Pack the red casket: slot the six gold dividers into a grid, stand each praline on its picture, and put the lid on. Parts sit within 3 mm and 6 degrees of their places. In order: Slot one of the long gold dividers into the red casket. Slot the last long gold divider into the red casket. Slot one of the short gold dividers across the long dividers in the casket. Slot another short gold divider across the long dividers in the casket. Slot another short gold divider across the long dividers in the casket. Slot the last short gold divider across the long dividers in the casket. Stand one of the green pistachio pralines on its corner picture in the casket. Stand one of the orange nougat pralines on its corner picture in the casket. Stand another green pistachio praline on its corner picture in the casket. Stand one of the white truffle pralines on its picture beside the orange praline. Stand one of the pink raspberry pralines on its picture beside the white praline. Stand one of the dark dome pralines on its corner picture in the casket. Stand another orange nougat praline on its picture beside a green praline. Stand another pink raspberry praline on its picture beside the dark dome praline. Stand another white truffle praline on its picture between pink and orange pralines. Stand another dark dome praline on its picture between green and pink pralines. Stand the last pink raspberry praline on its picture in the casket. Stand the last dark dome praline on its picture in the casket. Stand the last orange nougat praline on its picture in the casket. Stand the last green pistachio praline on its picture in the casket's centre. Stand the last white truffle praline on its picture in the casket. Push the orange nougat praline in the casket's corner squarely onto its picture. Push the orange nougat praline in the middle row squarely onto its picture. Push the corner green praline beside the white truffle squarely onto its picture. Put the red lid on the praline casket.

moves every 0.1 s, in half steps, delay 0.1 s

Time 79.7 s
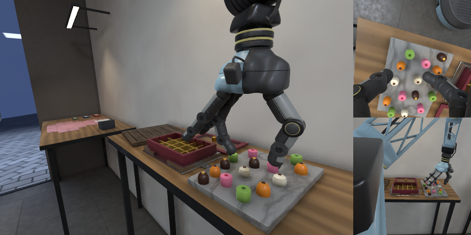C510 R532531327497600503424496564054t500452676i530621661m500530678r470620661e442394309

R494516491502488501500t500512500
R494514491502488501500t500512500
R496512492502488501500t500502499m500497499
R496512492500490503500t500508498i500502498m500485496r500502498
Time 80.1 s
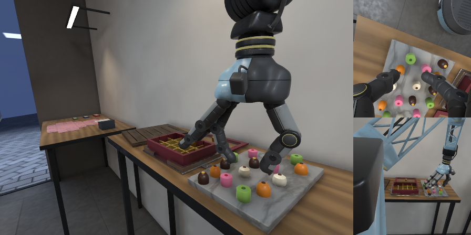C510 R531534325496600503418494557040t500465676i530621661m500528678r470620661e442396306

R496512492500492503500t500503500i500504496m500500501r500504496
R495512494500492500500t500504500m500503501
R495510494500494500500m500507502
R496508495500496500500t500502500
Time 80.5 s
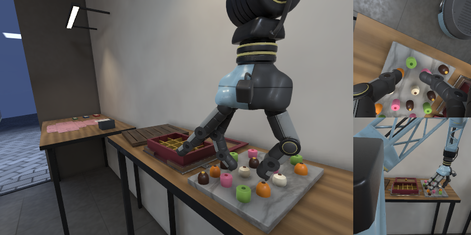C510 R530536324494600503415494552033t500469676i530620661m500525678r470619662e443398304

R498508496
R498508496
R496506495
R498506496
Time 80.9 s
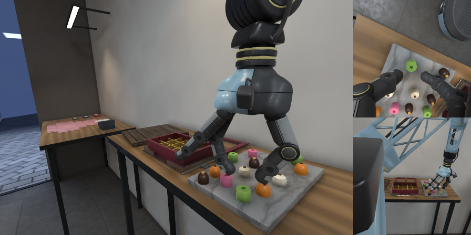C510 R530538323494600503414493551033t500470675i530620661m500527678r470619662e443399303

R498504496
R497504498
hold
R498504499
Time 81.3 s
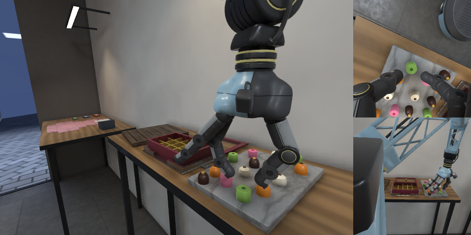C510 R529539322494600503414493551033t500470675i530620661m500527678r470619662e443399303

hold
hold
R500500500
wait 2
R498506499
R498514499
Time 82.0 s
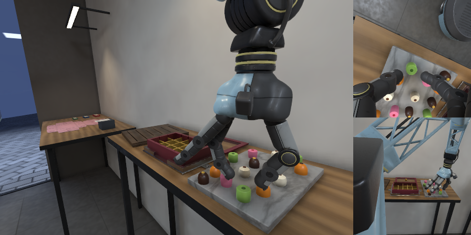C510 R529540322494600503414493551033t500470675i530620661m500527678r470619662e444399302

R498522499
R500524500
R500522500
R500516500t500501500m500498500
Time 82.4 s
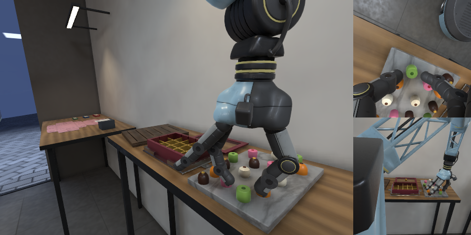C510 R529543321494600503414493551033t500470675i530620661m500527678r470619662e445401302

R500508500t500504500m500495500
R499504502
Rt500504500m500495500
Rt500504500m500495500
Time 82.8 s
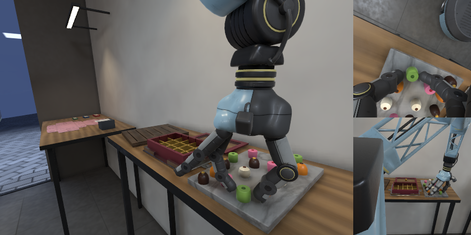C510 R529546321494600503414493551027t500473675i530620661m500523678r470619662e446402302

Rt500504500m500495500
Rt500499500m500499499
Rt500502499i500503497m500495498r500503497
Ri500499500m500494498r500499500
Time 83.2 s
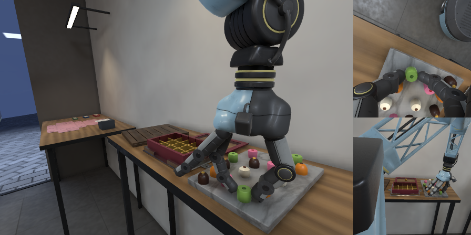C510 R529546321494600503414493551023t500475676i530620661m500520678r470619662e446402302

Rt500504499i500498502r500498502
R500492500i500498502m500496499r500498501
R500476500
R496458512r500501499
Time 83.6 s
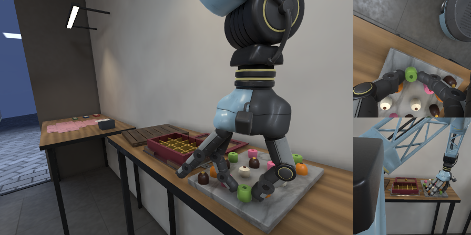C510 R529545321494600503414493551021t500475675i530616665m500519678r470613666e446402302

R486446535500504500500e478466513
R476454562500510500500
R465474586500520500500
R460494603500530500500
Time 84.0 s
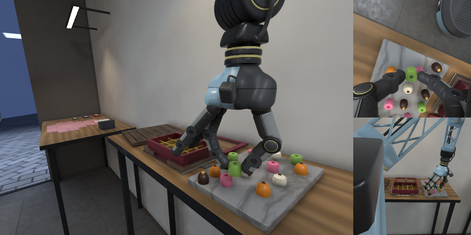C510 R526536330495600504417494555021t500475675i530616665m500519678r470611668e442396305

R458500609500540503500
R458498606500548503500
R456500605500550500500
R456500607500552500500
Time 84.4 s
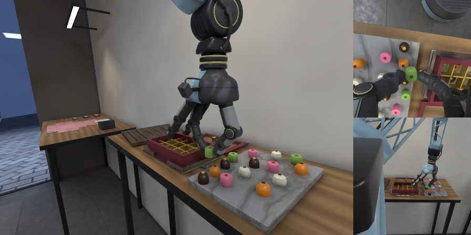C510 R518536352495600505437493577021t500475675i530616665m500519678r470611668e440389318

R456500607500552500500
R458500606500552500500
R459498607500550500500
R456498607502550501500
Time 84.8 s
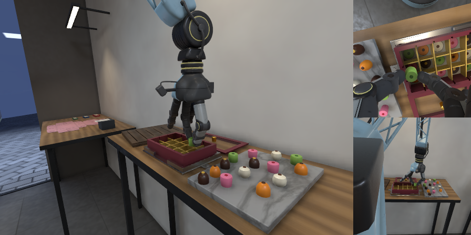C510 R509536373498600506469494595021t500475675i530616665m500519678r470611668e438383335

R458498606502550501500
R460500600500546500500
R462500594500540500500
R469500582500530500500
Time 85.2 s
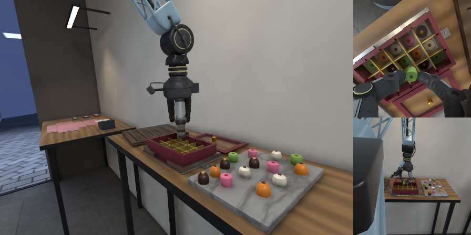C510 R501536395500600507502493600021t500475675i530616665m500519678r470611668e435379351

R475498564500518500500
R481500548500508500500
R488502533
R493502520
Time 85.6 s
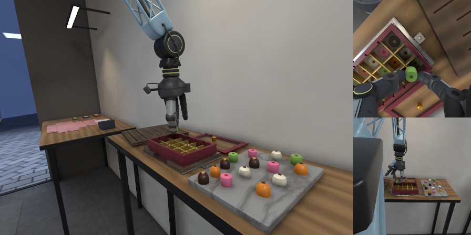C510 R496536407501600506514494599021t500475675i530616665m500519678r470611668e432378362

hold
hold
hold
R502506501
R502512501
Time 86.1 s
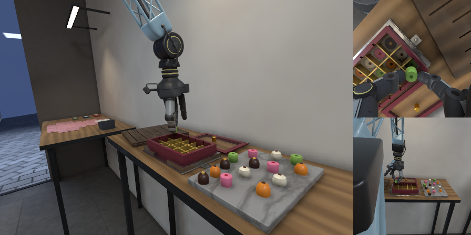C510 R495536409501600506514494599021t500475675i530616665m500519678r470611668e432378363

R502516501
R502516501
R500512500
R500508500t500502499m500498499r500504497
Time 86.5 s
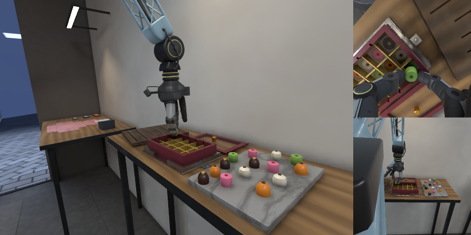C510 R496539409501600506514494599021t500475675i530616665m500519678r470611668e434380364

Rt500501500m500499500r500501499
Rt500499500m500501500r500501500
hold
Rt500499500r500501499
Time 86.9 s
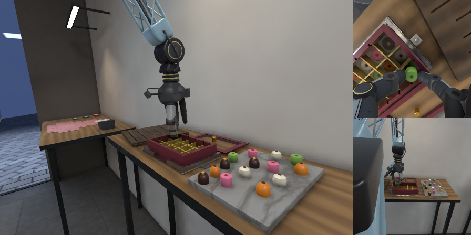C510 R496540409501600506514494599022t500475675i530616665m500520678r470610669e434381364

Rt500498500m500501500r500500501
Rt500497500m500503500r500498502
Rm500502500r500499500
Ri500504497m500504500r500508494
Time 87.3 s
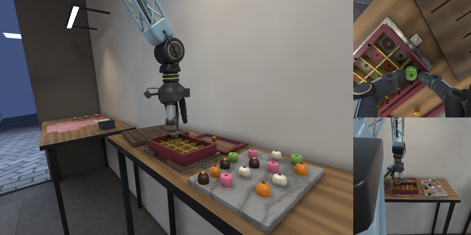C510 R496540409501600506514493599026t500473676i530616665m500522678r470609670e434381364

Rt500500501i500506495r500511492
Rt500501500i500507494r500510493
Rr500512490
Ri500505496r500509492
